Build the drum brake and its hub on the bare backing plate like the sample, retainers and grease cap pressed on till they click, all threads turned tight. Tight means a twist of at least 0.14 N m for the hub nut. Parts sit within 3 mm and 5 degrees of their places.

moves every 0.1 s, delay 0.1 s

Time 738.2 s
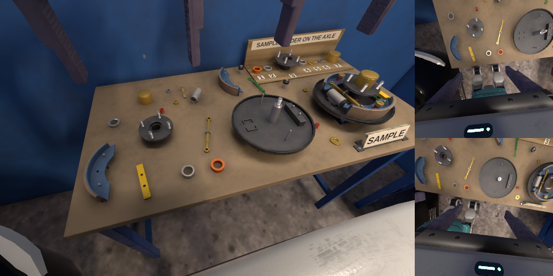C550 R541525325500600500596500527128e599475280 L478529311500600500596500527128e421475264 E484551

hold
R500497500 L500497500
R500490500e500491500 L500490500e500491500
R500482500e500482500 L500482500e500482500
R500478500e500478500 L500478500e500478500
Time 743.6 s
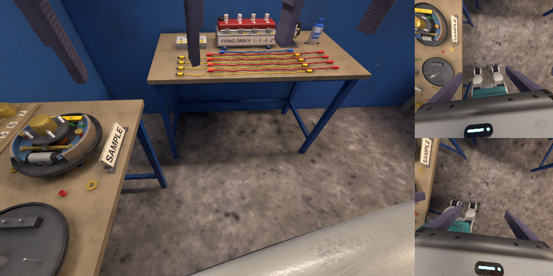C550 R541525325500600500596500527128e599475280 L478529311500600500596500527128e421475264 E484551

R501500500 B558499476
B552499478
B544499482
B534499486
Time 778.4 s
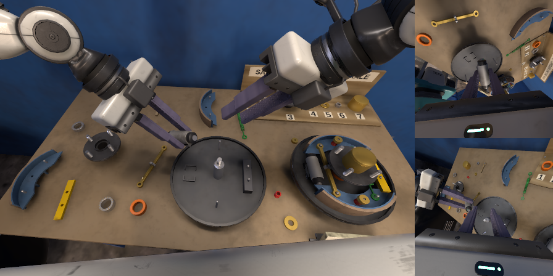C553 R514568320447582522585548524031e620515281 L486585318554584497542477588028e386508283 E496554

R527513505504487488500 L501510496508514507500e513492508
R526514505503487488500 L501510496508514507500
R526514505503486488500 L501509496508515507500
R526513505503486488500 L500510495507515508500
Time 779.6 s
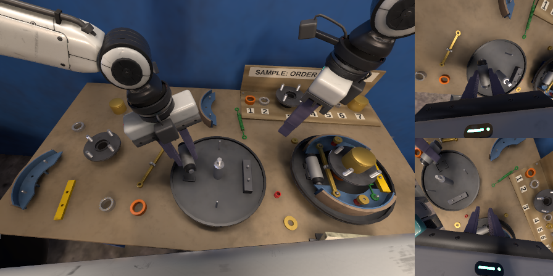C553 R551587327487599505559504581024e622517280 L487599312518598499595483527028e409501295 E496554

R524511504498486491500 L501509496503516508500
R522510503498487492500 L501509496502516507500
R518508503499490493500 L500508496502515507500
R512505502499493495500 L500508497501513507500
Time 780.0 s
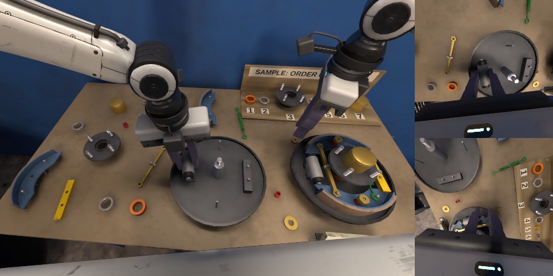C553 R559591328497600501544501590024e621518282 L487603310507600499600493505028e416501298 E496554

R506503501 L501509497501510505500
L500510498500507503500
R500500500 L500506499
L500501500500501500500
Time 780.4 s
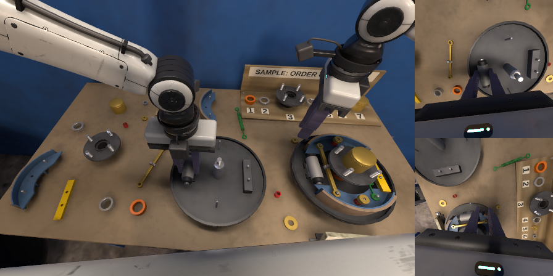C553 R562592328500600500540500592024e621518282 L487607309500600499600500491028e422503300 E496554

hold
hold
L500500500504500505500
L500501501507500509500
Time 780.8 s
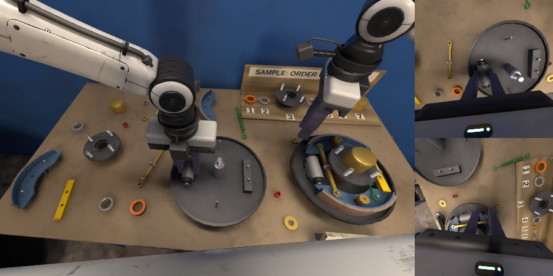C553 R562592328500600500540500592024e621518282 L487607309497600502599503490028e425502300 E496554

L501502500506500508500
L500503500504500505500
L501502499502500503500
L502500497500500500500e504499500
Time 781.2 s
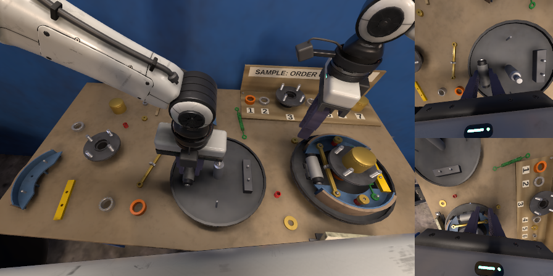C553 R562592328500600500540500592024e621518282 L487609309488599509599512491028e433500301 E496554

L501500498496500495500e489502500
L500502499493500491500
L500502500494500492500
L500502500496500495500
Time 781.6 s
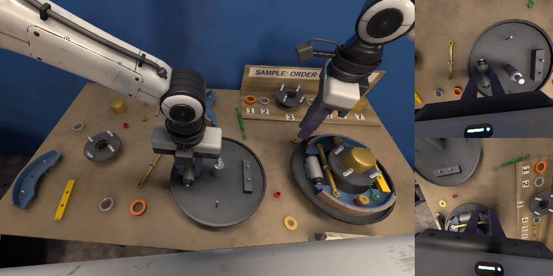C553 R562592328500600500540500592024e621518282 L487610309497600502599503491028e428501301 E496554

L500502500498500497500
L500502500
hold
hold
